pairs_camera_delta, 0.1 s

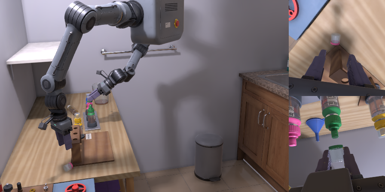R -313 11 1705, -79 61 2, 21 30 -93, 29. L -346 211 1285, 9 92 37, -72 -20 67, 46. Base. Camera 717, -3 -95 -31

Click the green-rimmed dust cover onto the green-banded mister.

R: position x=+0 y=+0 z=+1 rotation rx=-0.1 ry=+0.0 rz=+0.0 grip=-29 | L: position x=-4 y=+32 z=-3 rotation rx=-2.5 ry=-4.6 rz=-0.1 | base forward=+0 left=+0 turn_left=+0.0
